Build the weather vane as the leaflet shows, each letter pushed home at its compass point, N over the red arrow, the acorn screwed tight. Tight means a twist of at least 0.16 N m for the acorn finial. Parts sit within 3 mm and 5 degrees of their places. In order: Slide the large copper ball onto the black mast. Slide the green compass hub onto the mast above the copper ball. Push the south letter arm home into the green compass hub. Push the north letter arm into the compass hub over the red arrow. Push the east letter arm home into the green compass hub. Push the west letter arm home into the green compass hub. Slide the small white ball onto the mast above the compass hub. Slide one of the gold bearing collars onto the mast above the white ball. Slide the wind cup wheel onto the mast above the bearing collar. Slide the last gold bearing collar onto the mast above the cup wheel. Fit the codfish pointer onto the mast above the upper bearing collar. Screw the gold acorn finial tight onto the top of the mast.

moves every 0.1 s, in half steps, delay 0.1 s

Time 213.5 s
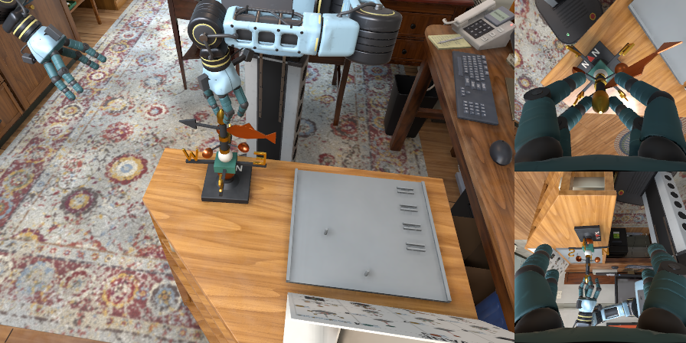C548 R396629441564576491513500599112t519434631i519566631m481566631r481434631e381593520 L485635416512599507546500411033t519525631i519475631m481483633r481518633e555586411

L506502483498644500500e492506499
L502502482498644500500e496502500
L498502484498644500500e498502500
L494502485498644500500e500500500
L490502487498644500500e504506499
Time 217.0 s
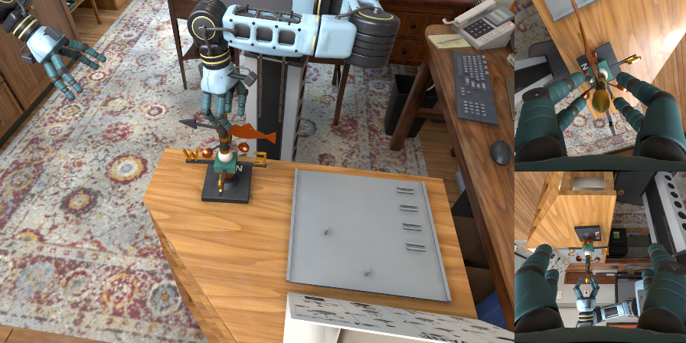C548 R396629441564576491513500599112t519434631i519566631m481566631r481434631e381593520 L485635413512599494459500409037t519527631i519474631m481473631r481527631e555587411

L502502520500352498500e498492502
L496502520500352500500e502490502
L492502519500352500500e504488502
L488502517500352500500e510492501
L486500512502352500500e512488501
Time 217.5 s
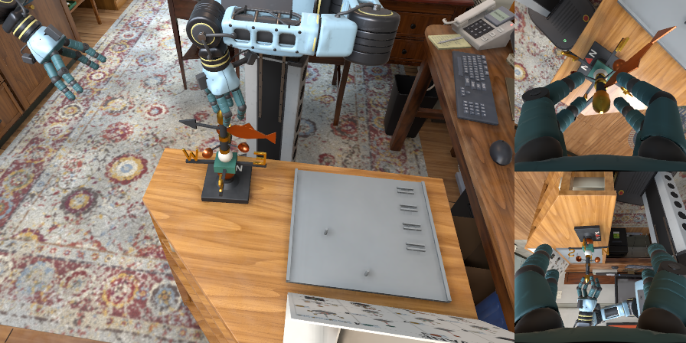C548 R396629441564576491513500599112t519434631i519566631m481566631r481434631e381593520 L484636417511599507558500418037t519527631i519474631m481473631r481527631e555586411

L485500508502352500500e514488502
L483502506500352500500e516482504
L484502502500352502500e516482504
L484502498500352502500e517476506
L485500492500352502500e517476506
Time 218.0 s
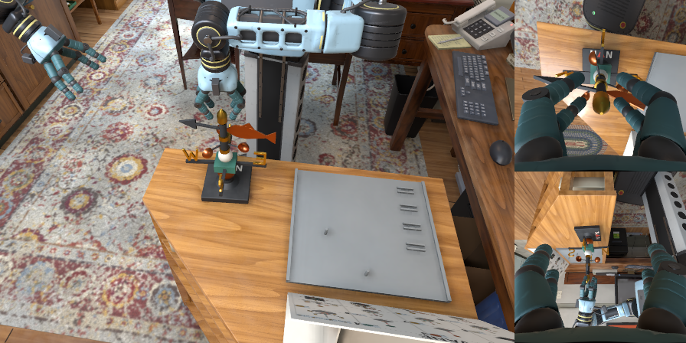C548 R396629441564576491513500599112t519434631i519566631m481566631r481434631e381593520 L480636419499599513600500509037t519527631i519474631m481473631r481527631e558583411

L487500488500352502500e513472508
L490500487500352502500e511470509
L494502485500352502500e507468511
L496502481500352502500e502464514
L500500480500352502500e498462516
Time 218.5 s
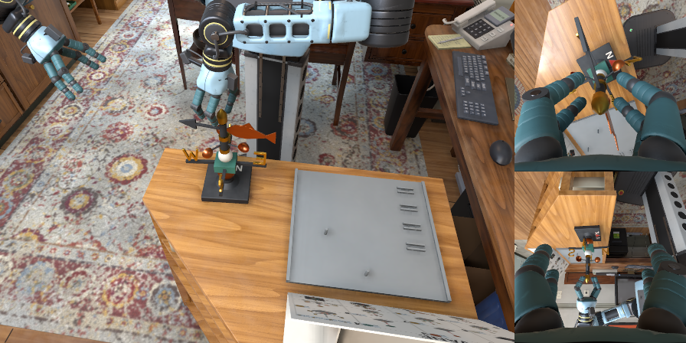C548 R396629441564576491513500599112t519434631i519566631m481566631r481434631e381593520 L477636416488599505542500591037t519527631i519474631m481473631r481527631e561578413

L504500480500352502500e494460517
L510500483500352502500e490458519
L514502486500352502500e485458520
L516502488500356500500e483460520
L515502490500376500500e482466518
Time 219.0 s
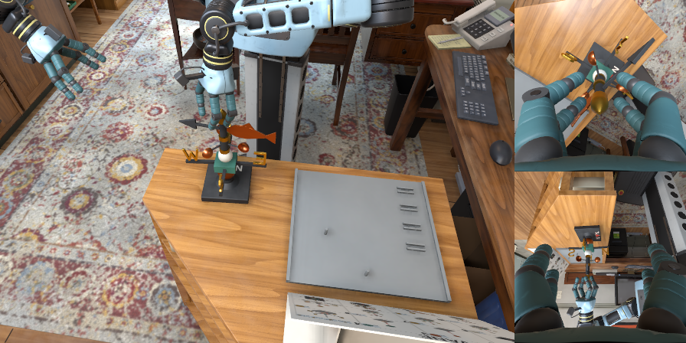C548 R396629441564576491513500599112t519434631i519566631m481566631r481434631e381593520 L478636412489599492443500582037t519527631i519474631m481473631r481527631e560570416

L515500494500398500500e484472516
L514502500500416500500e475444537
L512502499500438500500e469426555
L508500499498462500500e474436549
Le486464529
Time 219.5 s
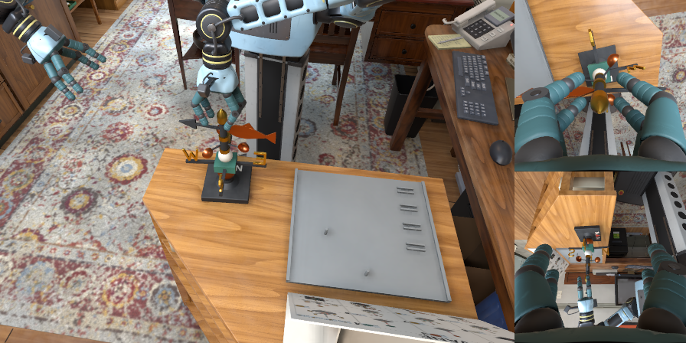C548 R396629441564576492513500599112t519434631i519566631m481566631r481434631e381593520 L480636410497599487403500524037t519527631i519474631m481473631r481527631e555561422

hold
hold
hold
hold
hold
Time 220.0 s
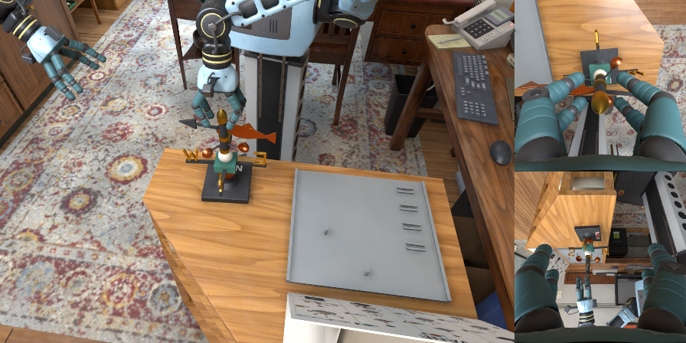C548 R396629441564576492513500599112t519434631i519566631m481566631r481434631e381593520 L481636410498599486401500516037t519527631i519474631m481473631r481527631e554556425

hold
L504502502
L504502502
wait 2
Lm500510500r500490500
Lm500509500r500491500
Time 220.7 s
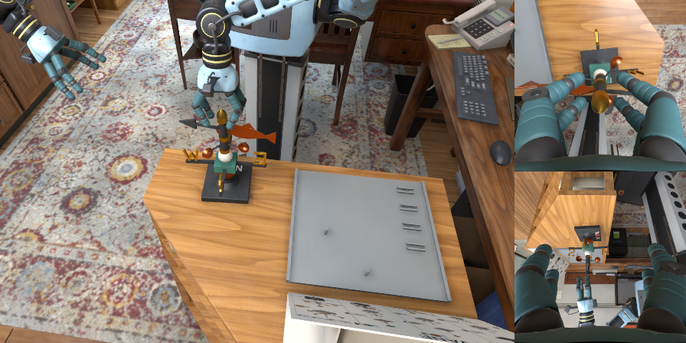C548 R396629441564576491513500599112t519434631i519566631m481566631r481434631e381593520 L481636410498599486401501516037t519527631i519474631m481475631r481525631e554556426

Lm500510500r500491500
Lm500510499r500490499
Lm500510499r500490499
Lm500511497r500489498
Lm500511497
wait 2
L500502502500532502500
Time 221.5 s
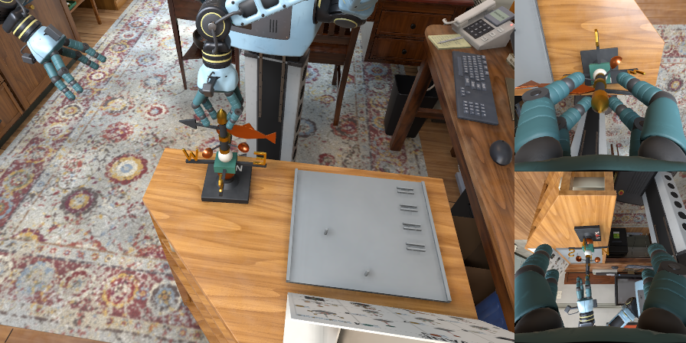C548 R396629441564576491513500599112t519434631i519566631m481566631r481434631e381593520 L481635410498599486401500516037t519527631i519474631m481482632r481518633e554556426

L493502505500566502500
L489504509500604500500e521528476
L489504511500628500500e522536472
L488504515500640500500e522540470
L490502519500646500500e522544470
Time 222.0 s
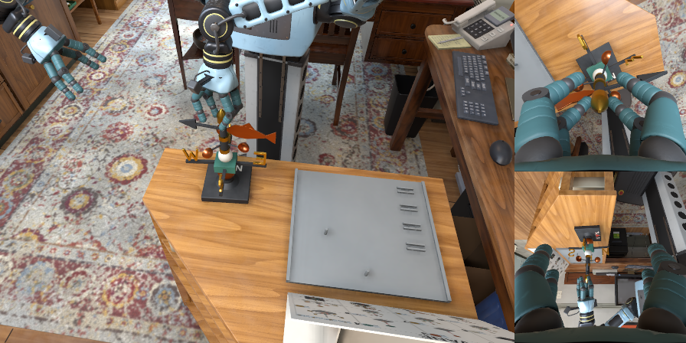C548 R396629441564576491513500599112t519434631i519566631m481566631r481434631e381593520 L479636411492599489420500560037t519527631i519474631m481482633r481517633e557560422

L494502519500648500500e518546472
L497504522500648500500e513548473
L501504522502648500500e509546475
L505504523502648500500e503544478
L509502521502648502500e498540482
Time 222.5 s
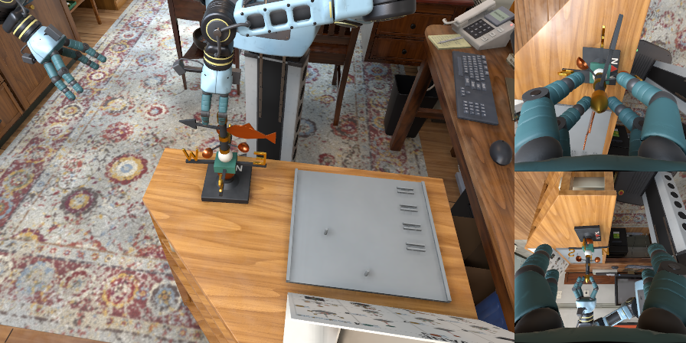C548 R396629441564576491513500599112t519434631i519566631m481566631r481434631e381593520 L477636415487599501510501599037t519527631i519474631m481482633r481517633e560569417

L512502520502648502500e494536485
L516504518502648500500e490534487
L518504514500648500500e485530488
L519504512500648500500e483528490
L521502509500648500500e483526492
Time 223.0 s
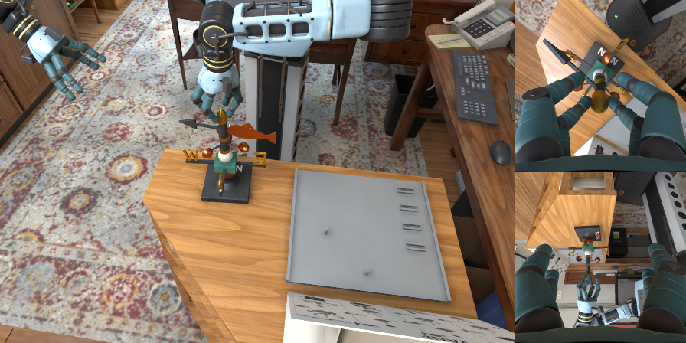C548 R396629441564576491513500599112t519434631i519566631m481566631r481434631e381593520 L480636418494599512591500542037t519527631i519474631m481482633r481517633e559577413

L522502505500648498500e480518496
L522504501500648498500e480518496
L521502496500648498500e480512498
L519502492500648498500e484512498
L516502488500648498500e486510498
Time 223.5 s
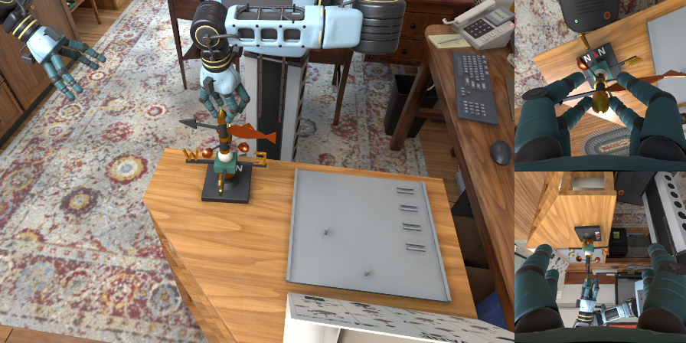C548 R396629441564576491513500599112t519434631i519566631m481566631r481434631e381593520 L484636418507599511582500443037t519527631i519474631m481483632r481518633e556581412

L514504486500648498500e490508499
L510502485500650498500e490506499
L504502482500650498500e498508498
L500502482500650500500e498508498
L496504483500648500500e502506498
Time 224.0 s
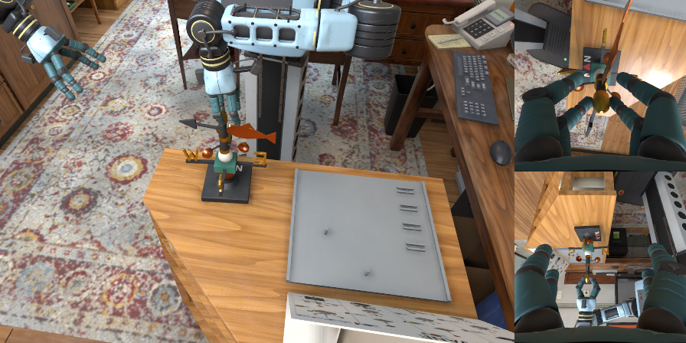C548 R396629441564576491513500599112t519434631i519566631m481566631r481434631e381593520 L485636414514599499492500400037t519527631i519474631m481484632r481519633e555583411

L492504487498648500500e506504499
L489502489498646500500e506504499
L487502492498642500500
L487502494498628500500
L490502499498590500500
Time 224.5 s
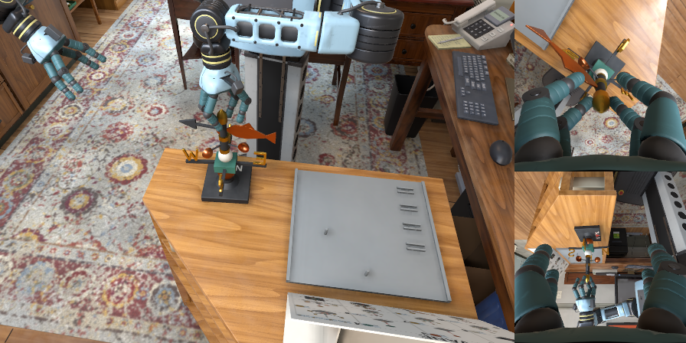C548 R396629441564576491513500599112t519434631i519566631m481566631r481434631e381593520 L483636410506599488410500456037t519527631i519474631m481484632r481519633e556585411

L496502500500550500500
hold
hold
L502502502
hold
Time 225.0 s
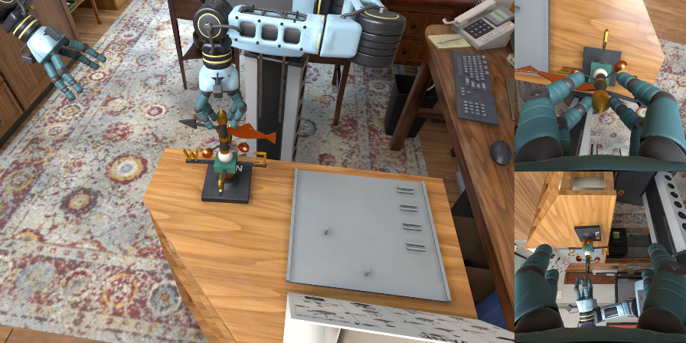C548 R396629441564576491513500599112t519434631i519566631m481566631r481434631e381593520 L482636410501599486400500494037t519527631i519474631m481483632r481519633e558587411

Lm500505499r500494499
Lm500501500r500501500
Lt500501500i500499500m500499500r500502500
Lt500498500i500502500
L506502503500484500500t500497500
L510502503500454500500
L514502504500418500500t500498500e492488503
L517502506498388500500i500501500e487484504
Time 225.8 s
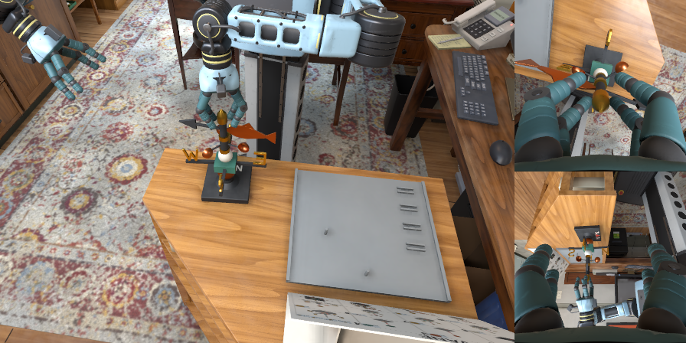C548 R396629441564576491513500599112t519434631i519566631m481566631r481434631e381593520 L482636410503599487402500481033t519524631i519475631m481482633r481521633e557587411

L519502510498368500500e487484504
L516502516500360500500e487486504
L514502518500356500500e492490503
L512502520500356500500e492490503
L507502521500356500500e494490503
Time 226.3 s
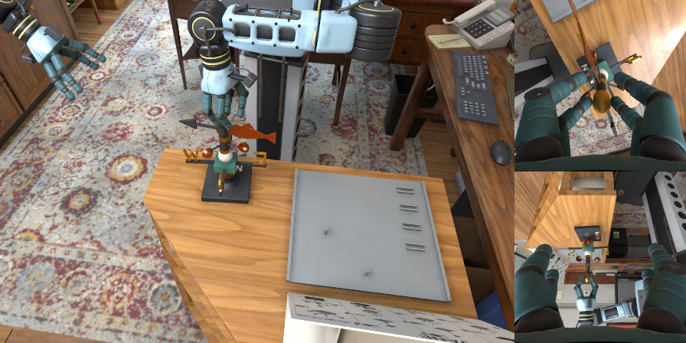C548 R396629441564576491513500599112t519434631i519566631m481566631r481434631e381593520 L485636413512599494456500410031t519524631i519476631m481482633r481521633e555584411

L504502521500356500500e496488503
L500502520500356500500
L496500520500356500500r500498500
L492500517500356500500e506488503
L488500515500356500500e510486503
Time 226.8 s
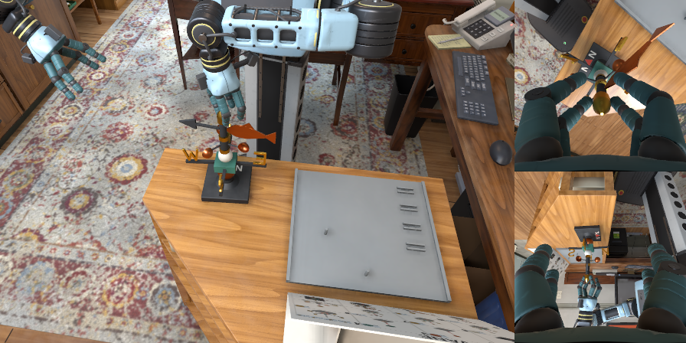C548 R396629441564576491513500599112t519434631i519566631m481566631r481434631e381593520 L485636417512599507553500415031t519524631i519476631m481482633r481522633e555583412

L486502512500356500500r500498499e512484503
L485502510500356500500e514484504
L483502504500356502500e515480506
L484502502502356502500e515480506
L484502496502356502500e515476508
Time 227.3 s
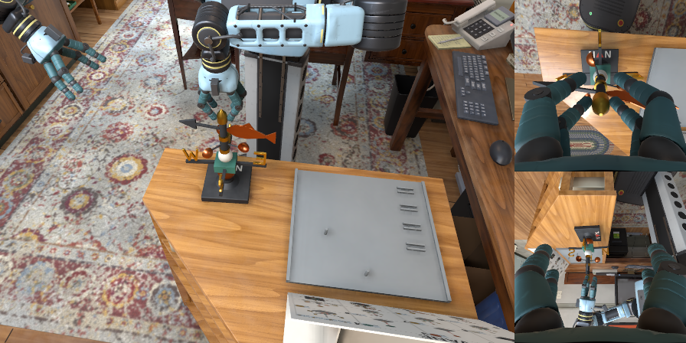C548 R396629441564576491513500599112t519434631i519566631m481566631r481434631e381593520 L481636419500599513600500501031t519524631i519476631m481481633r481520633e557580412

L487500492502356502500e513472510
L487500488500356500500r500500501e511468511
L492500487500356500500e506466513
L494500485500356500500e504462517
L498500484500356502500m500502499e502460518
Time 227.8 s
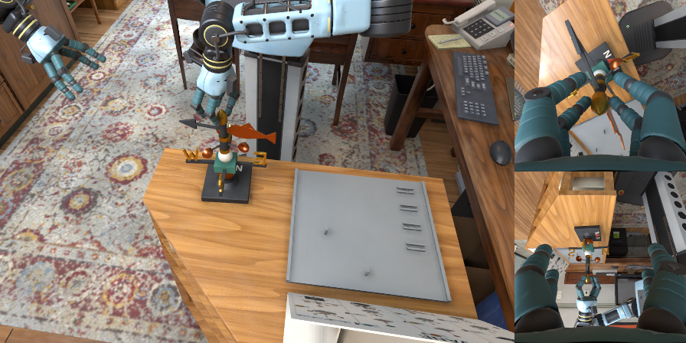C548 R396629441564576491513500599112t519434631i519566631m481566631r481434631e381593520 L477636417489599507552500585031t519524631i519476631m481480633r481520633e560575414

L500502482500356502500e497456522
L504502482500356502500r500500499e491456523
L508502483500356500500m500503499e487454527
L512500485500356500500e482454528
L516500488498360500500m500503499e478456530
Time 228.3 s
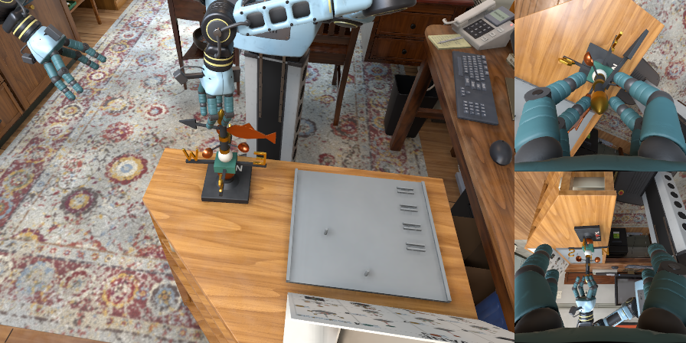C548 R396629441564576492513500599112t519434631i519566631m481566631r481434631e381593520 L478636412488599493446500584031t519524631i519476631m481480633r481520633e559564419

L517500490498366500500e476458529
L515500494498392500500
L510500497500432500500m500503499
hold
L504502500
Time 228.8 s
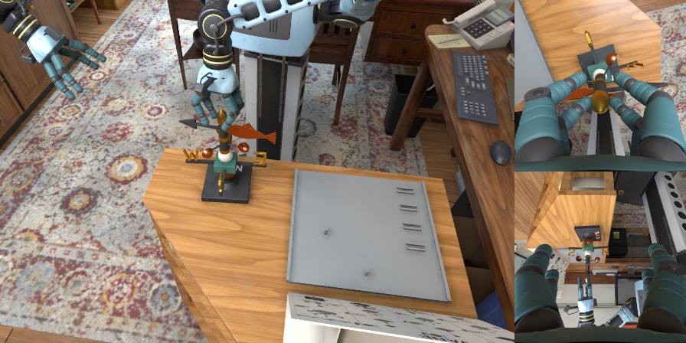C548 R396629441564576491513500599112t519434631i519566631m481566631r481434631e381593520 L480636410495599487406500534031t519524631i519476631m481481632r481520633e555559423

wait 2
Lm500499499r500492498
Lm500509499r500487497
Lm500512498r500487497
Lr500486496
Lm500512497r500485495
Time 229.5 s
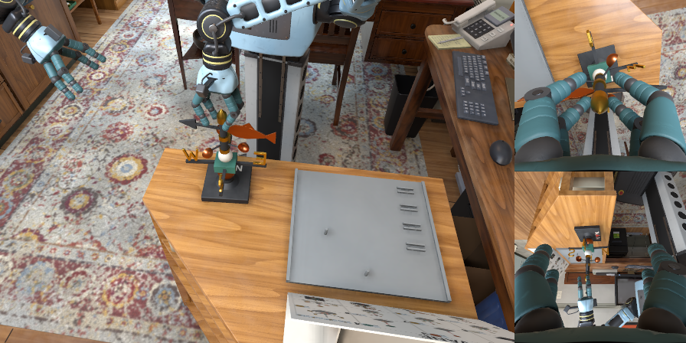C548 R396629441564576491513500599112t519434631i519566631m481566631r481434631e381593520 L480636410496599487405500532031t519524631i519476631m481481633r481517632e555559423

Lr500485494
hold
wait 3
L500502504500532502500
L495502505500566502500
L493502509500602500500e519526480
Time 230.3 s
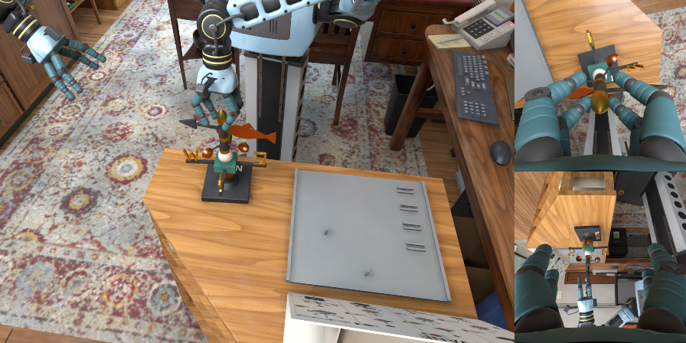C548 R396629441564576491513500599112t519434631i519566631m481566631r481434631e381593520 L479636410495599487408500539031t519524631i519476631m481482633r481516632e556560422

L490502513500622500500e521534476
L492502517500636500500e519538476
L494502519500642502500e517542474
L497502522500644502500e513544475
L499502522500644502500e509544477
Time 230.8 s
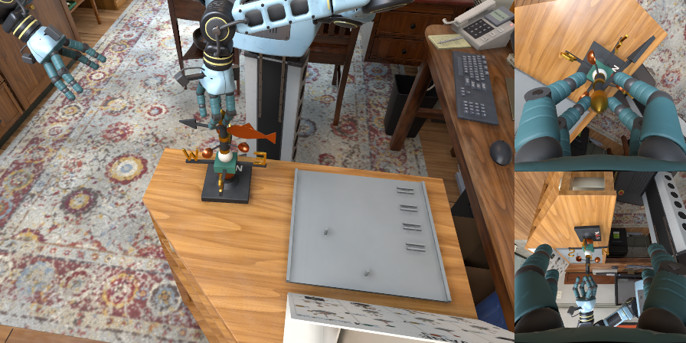C548 R396629441564576491513500599112t519434631i519566631m481566631r481434631e381593520 L477636413487599496472500596031t519524631i519476631m481481633r481516632e560568417

L504502521500644500500e507544479
L507502521500644500500e498540482
L512502520502644500500e494536485
L514502518502644500500e492532487
L516502514502644500500e487530488
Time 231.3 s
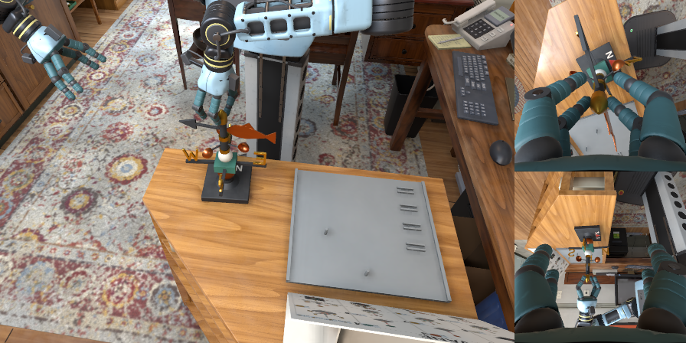C548 R396629441564576491513500599112t519434631i519566631m481566631r481434631e381593520 L478636417489599507559501581031t519524631i519476631m481481633r481516632e560574414

L519502510500644500500e485526490
L521502507500644500500e483524492
L522502505500644500500e478518495
L520502500500644498500e482518496
L519502496500646498500e480514498
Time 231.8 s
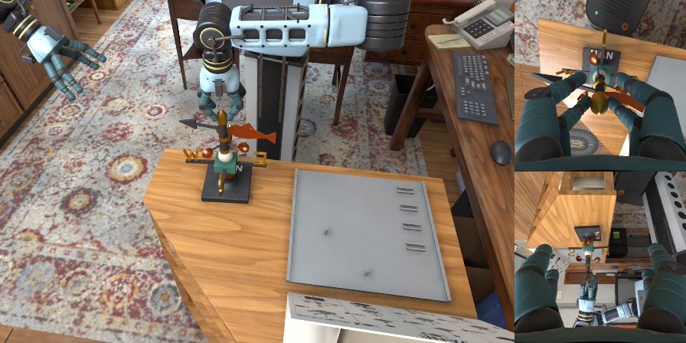C548 R396629441564576491513500599112t519434631i519566631m481566631r481434631e381593520 L482636419502599514599501483031t519524631i519476631m481482633r481516632e558581412

L517502494500646500500e482512498
L515502490500646500500e486510498
L514502488500644500500e488508499
L510502485498644500500e490506499
L506502485498644500500e492506499
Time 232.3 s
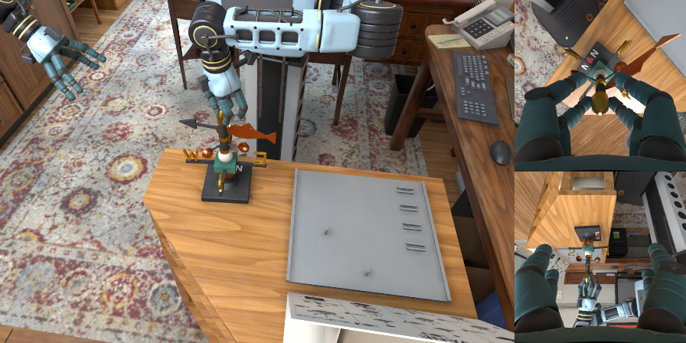C548 R396629441564576491513500599112t519434631i519566631m481566631r481434631e381593520 L485636416512599507547501412031t519524631i519476631m481483633r481517632e556583411

L502502484498646500500e496504500
L498502486498646500500e498504500
L494502487498646500500e502506498
L491502489498644500500e504506499
L489502491498644500500e506504499
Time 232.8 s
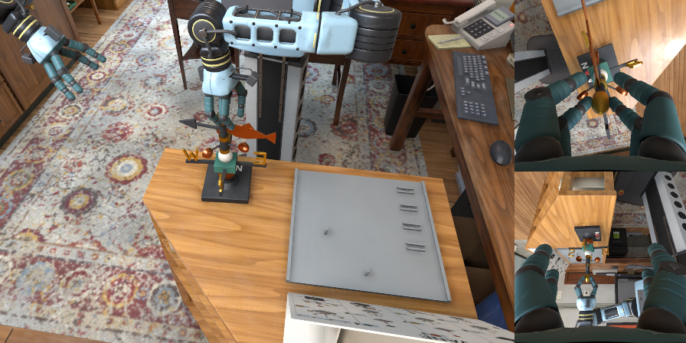C548 R396629441564576492513500599112t519434631i519566631m481566631r481434631e381593520 L485636412511599493450500414031t519524631i519476631m481483633r481518632e555585411

L487502494498638500500
L486502498498626500500
L492502501500588500500
L496502501500550500500
hold
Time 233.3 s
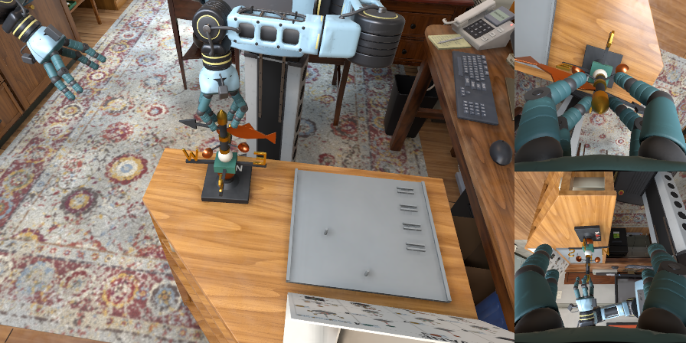C548 R396629441564576491513500599112t519434631i519566631m481566631r481434631e381593520 L482636410502599486401500486031t519524631i519476631m481483633r481517632e557587411

hold
L503500504
hold
Lm500505499r500492498
Lm500499500r500499500
Lt500502500i500498500m500498500r500502500
